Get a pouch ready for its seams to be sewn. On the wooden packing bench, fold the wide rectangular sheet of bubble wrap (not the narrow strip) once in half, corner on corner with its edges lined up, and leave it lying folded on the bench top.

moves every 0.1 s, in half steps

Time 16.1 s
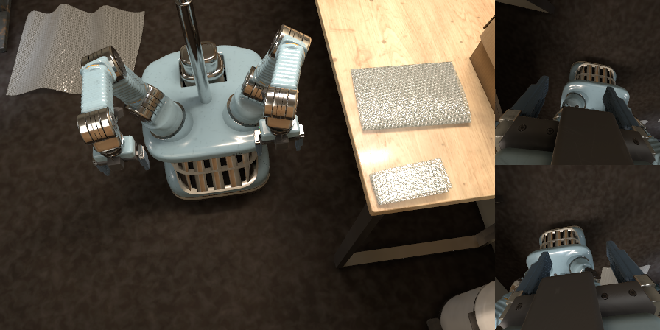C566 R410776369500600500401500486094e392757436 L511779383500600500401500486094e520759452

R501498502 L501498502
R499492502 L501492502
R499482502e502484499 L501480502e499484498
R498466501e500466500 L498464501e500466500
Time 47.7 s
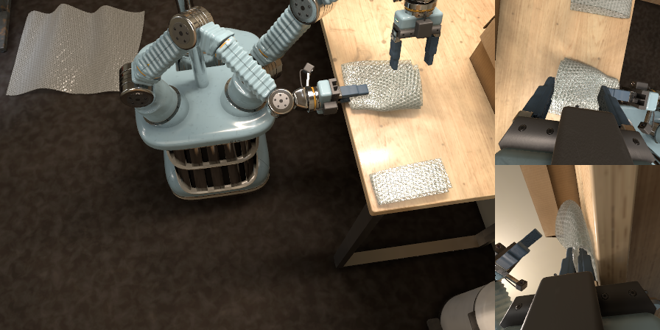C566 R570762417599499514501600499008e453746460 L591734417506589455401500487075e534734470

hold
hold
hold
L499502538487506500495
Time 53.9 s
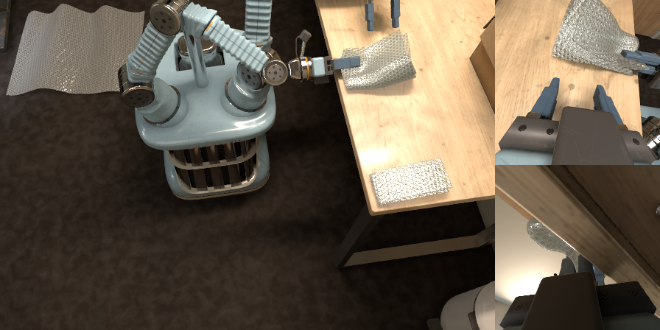C566 R567760440599499514493583556008e440738466 L585757467510568427401500486060e501732505

R497504505470500497500e495496491 L472420561511500501495
R497504505470500497500 L475404535513500502500
R498504507470500497500 L478398511516500504497e535490469
R498506507468500497500e501502504 L483398484518500503500e546490457
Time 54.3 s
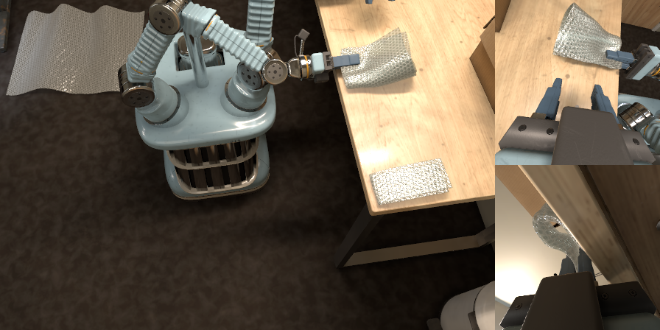C566 R567761442599499514495592538008e440737466 L580739473509574434401500486052e503731502

R497506505468500497500 L486406460520500503500e556490450
R499506502470500498500e499500498 L491428442520502503500e557494447
R499506504472500498500 L496450432520502503500e556498456
R499504502481500499500 L500468444513500502500e545502476
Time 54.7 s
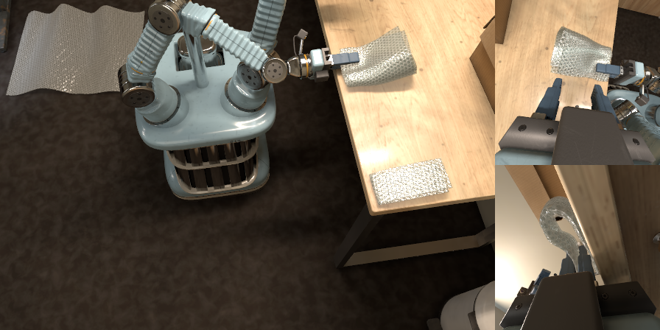C566 R567761443599499514498598519008e439737467 L579726462508583445401500486052e514730493

L500482466e527504492
R498502501496500501500 Le508502500
L498498499500500500500
hold
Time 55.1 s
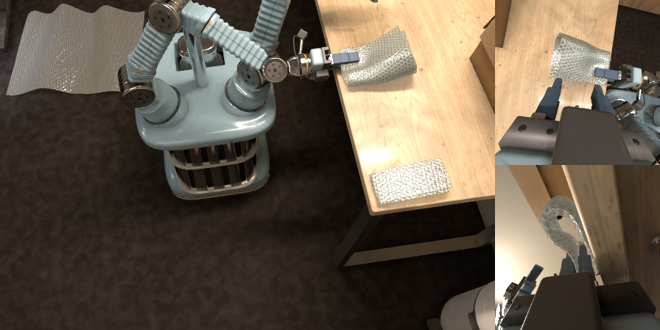C566 R566761443599500514498599517008e439738467 L579725460508584446401500486052e517731492

hold
L501500456509502502500
L507504412515502502500
L513516383520500503500
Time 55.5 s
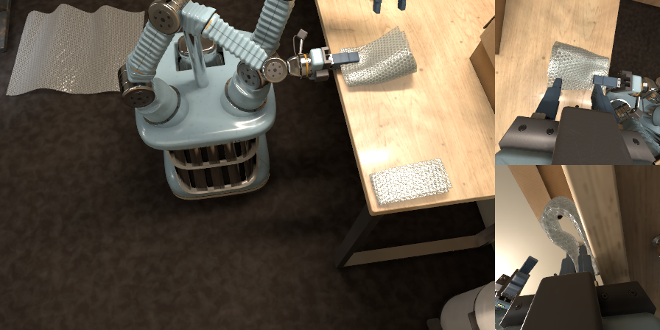C566 R567761443599500514498599517008e439738467 L581726449506587452401500487052e520730488

R499502498 L512526388520498503500
L513540392518500503500
L511550405515500502504
L510564428513500500500
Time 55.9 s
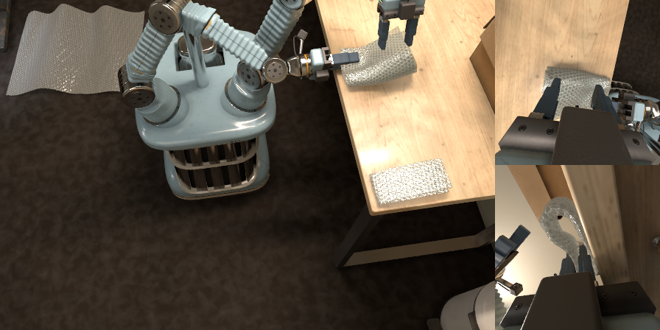C566 R567761443599500514498599517008e439738467 L583735429505593463401500486056e525731479

L509574453511500501511
L510580478507500502500
L511578495504500501511
L507568510504500499500
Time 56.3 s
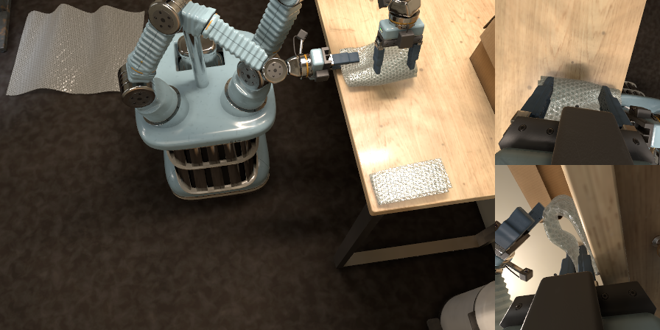C566 R567761443599500514498599517008e439738467 L585749424504594467401500486078e523731481

L506560521504500501510
L505546530
L505540532502500499506
L504532528502500499500
